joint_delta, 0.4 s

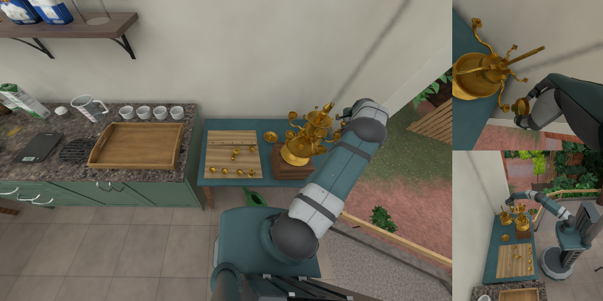R joints 38 62 53 23 -34, 673 -491 251, -8 -37 -93, 98 -21 0, 23, tips 16 21 124, 15 72 125, 6 44 63. Torso joints 715. Base. Head 3 56. Camera 11 177 895, 56 3 -83, 5 -100 0

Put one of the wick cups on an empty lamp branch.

R500517502480502485t500510498i501489498m500500500 B500500500
